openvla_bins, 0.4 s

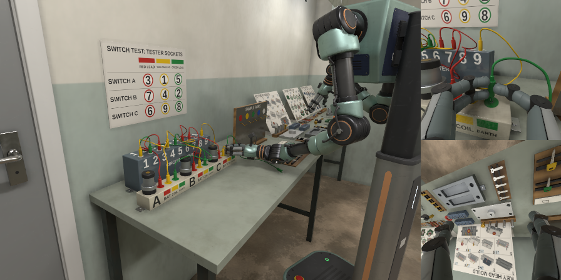R 628 -199 1422, -11 74 66, -78 34 -52, 126, tips 0 -75 146, 12 74 147, -12 74 147. L 78 34 1132, -90 -11 41, 43 -23 88, 5, tips 0 12 131, 12 -10 131, -12 -10 131. Base. Camera 420, 1 -96 -28

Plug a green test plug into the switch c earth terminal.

128 128 128 128 128 128 255 128 128 128 128 128 128 128 128 128 128 130 129 128 128 128 0 128 128 128 128 128 128 128 128 128 128 128 128
